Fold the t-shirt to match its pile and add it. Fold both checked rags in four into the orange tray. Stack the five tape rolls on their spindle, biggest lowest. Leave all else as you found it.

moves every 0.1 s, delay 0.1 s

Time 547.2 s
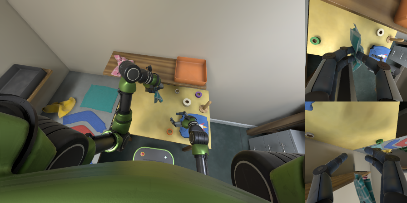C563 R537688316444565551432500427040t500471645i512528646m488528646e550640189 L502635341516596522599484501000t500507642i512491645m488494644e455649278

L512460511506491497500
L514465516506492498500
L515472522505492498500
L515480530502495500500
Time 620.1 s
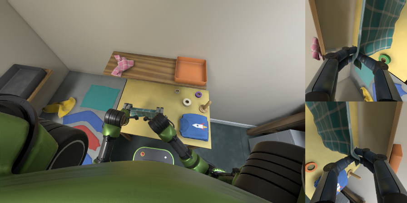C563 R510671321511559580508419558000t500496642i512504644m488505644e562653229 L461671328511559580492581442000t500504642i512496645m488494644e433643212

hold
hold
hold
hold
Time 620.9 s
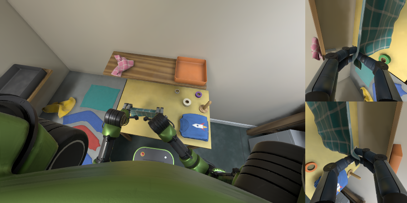C563 R510671321511559580508419558000t500496642i512504644m488505644e562653229 L460671328511559580492581442000t500504642i512496645m488494644e433643212

hold
R500502499 L500502500
R500504500499500500500 L500505500499500500500
R501509500497500500500 L500509501497500500500
R501512502496500501500 L501512501496500500500
R501517503494500501500 L501516503495500501500
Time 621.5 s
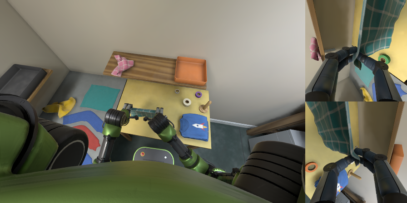C563 R509672321511560579508420559000t500496642i512504644m488505644e562653229 L461673328511560579492580441000t500504642i512496645m488494644e434644213

R501519505494499501500 L501519504494500501500
R502521508494499501500 L501521508494500501500
R502520511494500501500 L502520511494500501500
R502519513494500501500 L502519514494500501500
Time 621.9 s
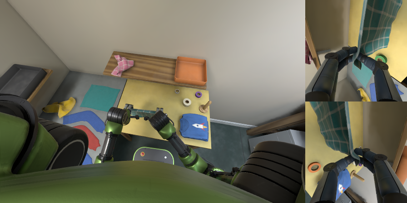C563 R510679323510565575509424564000t500496642i512504644m488505644e560653230 L461679330510565575491576436000t500504642i512496645m488494644e435646218

R502517515495500500500 L502518515495500501500
R503516517495500500500 L502516517495500500500
R503515518496500500500 L502515517496500500500
R503514518496500501500 L502514518496500500500
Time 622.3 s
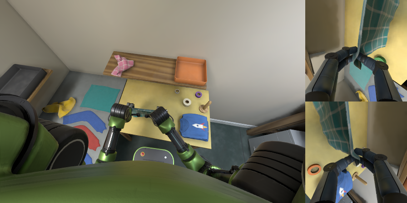C563 R510685328510569571509428569000t500496642i512504644m488505644e557653234 L462685334510569571491572431000t500504642i512496645m488494644e438649225

R503514518496500501500 L503514519496500501500
R503513519 L503513519496500501500
R503514519497500500500 L503513519496500501500
R503514519497500500500 L502513519
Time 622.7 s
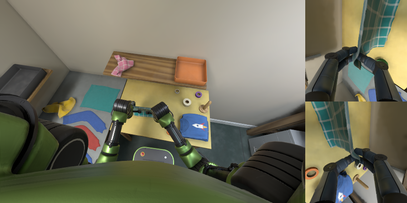C563 R511689334509572568510431572000t500496642i512504644m488505644e554653238 L463690341509573568490569428000t500504642i512496645m488494645e440651233

R503514518497500500500 L502513519497500500500
R503514518497500501500 L502514518497500500500
R503514517497500501500 L503515517497500500500
R503515517497500501500 L503515517497500501500
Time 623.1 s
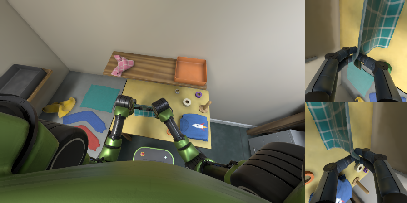C563 R512694340509575566510434574000t500496642i512504644m488505644e551653243 L463694347509575566490566426000t500504642i512496645m488494645e442652240

R503515517497500500500 L503515517
R503516517497500500500 L502516516497500501500
R503516516 L502516516
R503517516498500500500m500488494 L502516516497500500500
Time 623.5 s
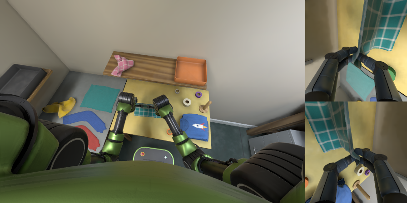C563 R513700346509577563511436576000t500496642i512504645m488505644e549653248 L464700352508577563489564424000t500504642i512496645m488494645e443653247

R502517516498500500500 L502516516
R502517515498500500500 L502517515498500500500
R502517515498500501500 L502517515498500500500
R503517515498500501500 L502517515498500500500
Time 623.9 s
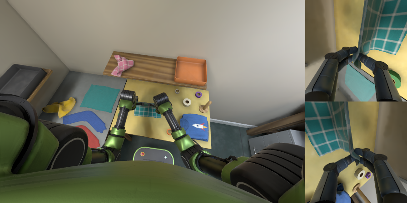C563 R513705351509579561511438578000t500496642i512504645m488505644e547652253 L465705358508579561489562422000t500504642i512496645m488494645e445653253

R503517515498500501500 L502517514498500500500
R503516513498500500500 L502516513498500501500
R502513511498500500500 L502514511498500501500
R502510508 L502510509
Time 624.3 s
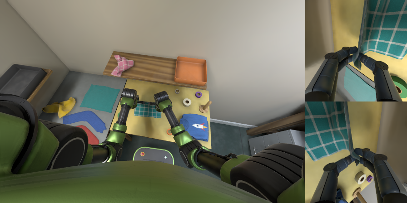C563 R515713357508580559510440580000t500496642i512504645m488505644e547652258 L466713363507580559490560420000t500504642i512496645m488494645e448654259

R501507506 L501507506499500500500
hold
L500501501
hold
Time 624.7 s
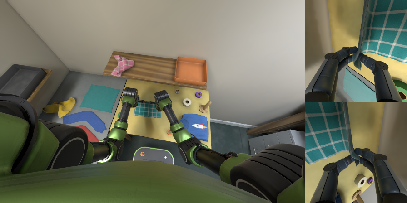C563 R515715358507581559510441580000t500496642i512504645m488505644e547651260 L467715364507581559490559420000t500504642i512496645m488493645e449654261

hold
hold
R501501498499499500500 L500501498
R501503498 L500502497499500500500
R501505496498499500500 L500505495498500500500
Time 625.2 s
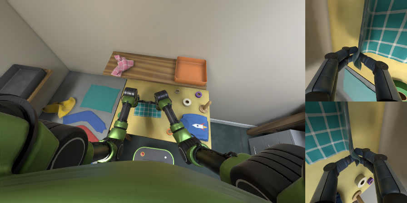C563 R515715358507581558510441580000t500496642i512504645m488505644e547651260 L467715364507581558490559420000t500504642i512496645m488493645e449654261

R500507495498500500500 L500507493m500513494
R500510493497500501500 L500509492497500501500
R501512491496499501500 L500511490497499501500
R501513490496499501500 L500512489496499501500
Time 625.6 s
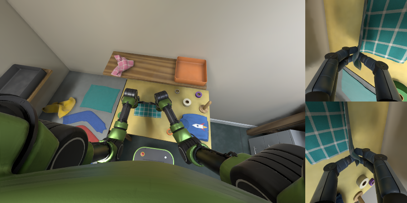C563 R515718356506583556510444582000t500496642i512504645m488505644e547651261 L467718362507583556490556418000t500504642i512496645m488494645e449654261

R501512489496499500500 L500513488496499501500
R501512489495499500500 L500512488495500500500
R501512488494499500500 L500512488495500500500
R501512488494500501500 L500512488494500501500
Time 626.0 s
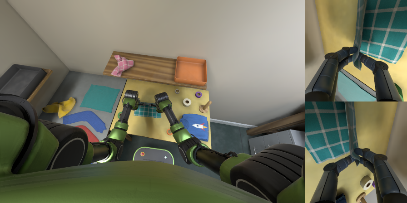C563 R516723353506586551509448585000t500496642i512504645m488505644e547651261 L467723358506585552491552415000t500504642i512496645m488494645e448654260

R501511489494500501500 L500512488494499501500
R501511488494500501500 L501511488494499501500
R501511488494499501500 L500511487494499501500
R501511488495499501500 L500511486494500501500
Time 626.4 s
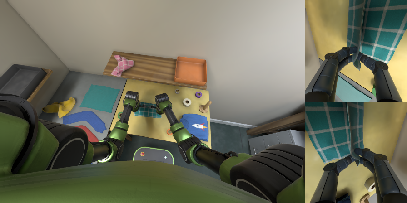C563 R516727349504589545509455589000t500496642i512504645m488505644e547651261 L467727354504589545491545411000t500504642i512496645m488494645e449654261

R501511488495499500500 L500511486495500501500
R500511487495500500500 L500511486495500500500
R500510487494500500500 L499510486495500500500
R500509487495500501500 L499509487495500500500
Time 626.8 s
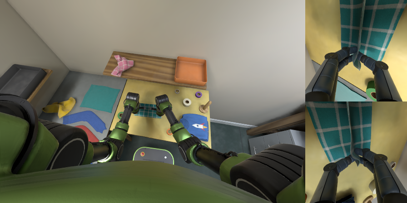C563 R516730345504591540509460591000t500496642i512504645m488505644e547651261 L467730350504591541491541409000t500504642i512496645m488494645e449654261

R500508489495500501500 L499508489495500501500
R500506491 L500506491496500501500
R500504493497500500500 L500504494
L500502496498500500500
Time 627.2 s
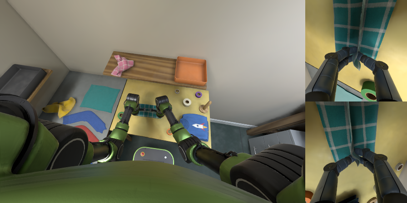C563 R516733342503593536509464593000t500496642i512504645m488505644e547651262 L467733347503593536490537407000t500504642i512496645m488494645e449654261

hold
hold
hold
R500499498t500512493i500489494m500489495 L500498497t500487493i500511495m500511495
R500498496t500503499i500497498m500497499 L499497496t500496498i500503498m500504498
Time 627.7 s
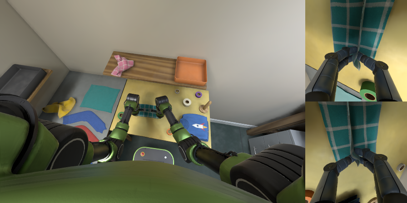C563 R515733342504594535509465593000t500496642i512504645m488505644e547651262 L466733347504594535491535407000t500504642i512496645m488494645e449654261

R500497494t500488503i500511501m500510502 L499497494t500512502i500489501m500491501
R500496493t500489504i500510502m500509502 L499496493t500511504i500491502m500493502
R500496493t500479504i500518502m500518502 L500496493t500521504i500482502m500484502
R500496494t500492502i500507501m500507501 L500495494t500509502i500492501m500493501
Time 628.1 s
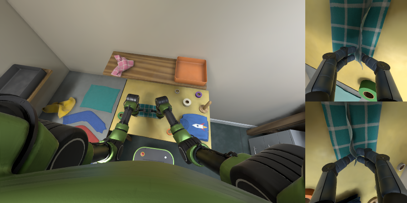C563 R515732340504594535509465593008t500487645i512512646m488512646e547652260 L466732345504594535491535407007t500512645i512488646m488488646e448654259

R500496494t500489500i500511500m500511500 L500495495t500512500i500489500m500489500
R500495495t500498500i500503500m500503500 L500495495t500502499i500497500m500497500
R499495495t500492500i500508500m500508500 L500495495t500507500i500492500m500492500
R499494496t500497500i500504500m500503500 L500495495t500503500i500496500m500496500
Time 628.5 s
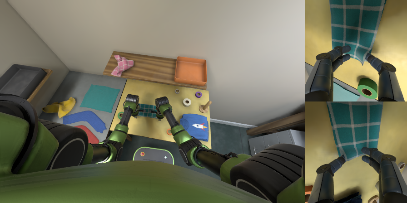C563 R515731339504594535509465593029t500476646i512522647m488522647e548652258 L466731344504593535491536407029t500524645i512478646m488478646e448654258

R499495495t500493500i500507500m500507500 L500495495t500507500i500493500m500492500
R500494495t500497500i500503500m500503500 L500494496t500504500i500497500m500496500
R500495495t500493500i500507500m500507500 L500494495t500507500i500494500m500494500
R500495495t500497500i500503500m500503500 L500494495t500504500i500496500
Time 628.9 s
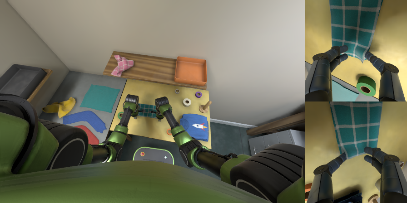C563 R515729338504594535509465593040t500471646i512528647m488528647e548652257 L466729343504594535491535407041t500530645i512472647m488471646e448655256

R500495495t500494500i500507500m500507500 L500494495t500506500i500493500m500494500
R500494495t500497500i500503500m500503500 L500495495t500503500i500496500m500496500
R500494495t500494500i500507500m500507500 L499495495t500506500i500494500m500494500
R500494496t500495500i500505500 L499495496
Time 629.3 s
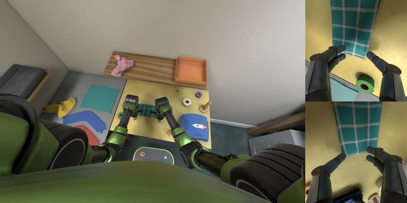C563 R515728336504594535509465593051t500465646i512534647m488533647e549653255 L466728341504594535491535407052t500535645i512466647m488466646e447655255

R500495497m500504500 L500495497
L500497498i500498500
hold
hold
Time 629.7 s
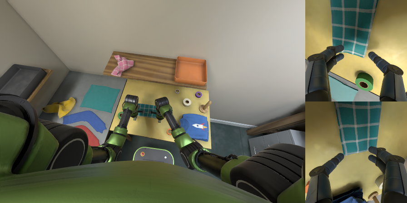C563 R514725335504594535510465593059t500461646i512538647m488538647e547651254 L465725341504594535489535407059t500539645i512462647m488462646e445653254

R502498498501501502500 L500497499500498500500
R503495498501503504500t500501500i500499500m500499500 L501495499499496500500t500499500i500501500m500501500
R507491496502505507500 L501491500498493500500t500496500i500503500m500503500
R509487496502508510500 L502488500497491500500t500498500i500502500m500502500
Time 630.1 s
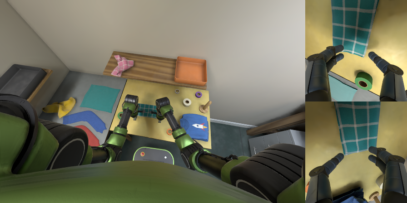C563 R516725335501593536513464593059t500461646i512538647m488537647e550653253 L466726340502594534494535406058t500538645i512463647m488463646e447655254

R513483495503511513500t500505499i500497499m500497499 L504485501496487500500t500495500i500504500m500504500
R516480494503513515500t500503500i500497500m500497500 L505485502496485500500t500499500i500502500m500502500
R518478494503514516500t500506499i500495500m500495500 L507486503495483500500t500496500i500503500m500503500
R519477494504514517500t500501500i500498500m500499500 L507489503495482499500t500499500i500501500m500501500
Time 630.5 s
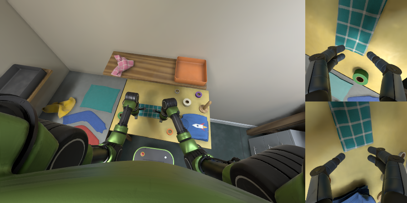C563 R520720334492592539530465589052t500465645i512535646m488534646e554654245 L467721341497595530509530405052t500535646i512466647m488466647e448654257

R519479495504513516500 L508492504495481498500t500501500
R517481496503512514500 L507496503495480498500t500501500
R516484496503511512500 L508498504495479498500
R515485497503510511500t500499500 L509499504496478497500
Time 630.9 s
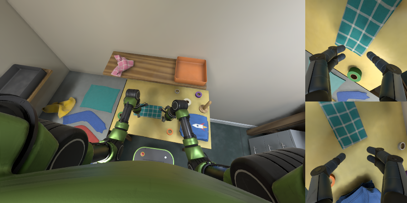C563 R524712333483588544549469582051t500466645i512534646m488534646e554653237 L468718343493597524529525407051t500535646i512466647m488466647e447653262

R515486497503509511500 L511500504496478497500
R515485497502509511500 L512500505496478497500
R515486496502509511500 L514500506496478497500
R515485497502509511500 L514500506496478497500
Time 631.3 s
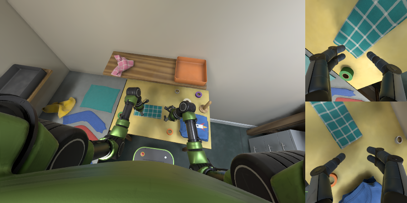C563 R529707332477584549562474574052t500465645i512534646m488534646e554653232 L472718345491598516554519418051t500535646i512466647m488466647e448652266

R515486497503509511500 L515500505497478497500
R515486497503510511500 L515500505497478496500
R514487497502510510500 L514501505497478496500
R512488497502510510500 L514501505496478496500
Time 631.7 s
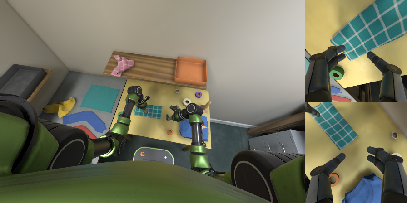C563 R535704332471580553571480567052t500465645i512534646m488534646e555654228 L478720346491599510574514434051t500535646i512466647m488466647e450653268

R511489498502509511500 L513501504496477497500
R509490497503509511500 L512502503496477497500
R510489497503509511500 L514504503497478496500
R510488497503509510500 L515508502498478496500
